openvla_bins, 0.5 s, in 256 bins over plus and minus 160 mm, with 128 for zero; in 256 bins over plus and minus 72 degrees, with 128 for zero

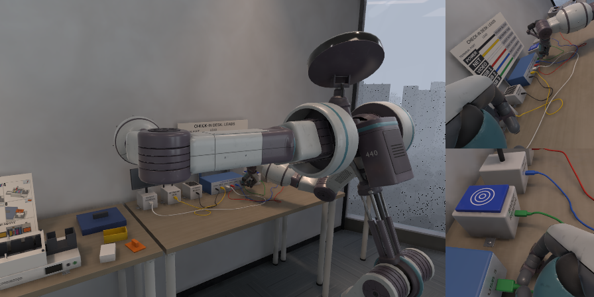R 139 249 1891, -58 68 45, 78 30 55, 0, tips 23 50 133, 28 69 134, 9 56 79. L -260 118 1203, 0 93 36, -30 34 -89, 9, tips 24 -38 133, 26 -80 135, 9 -54 93. Base. Camera 1425, 0 -98 -18

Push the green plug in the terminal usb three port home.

126 127 131 128 128 128 0 129 134 124 128 124 125 128 128 128 128 128 128 128 128 128 19 128 128 128 128 128 128 128 128 128 128 128 128
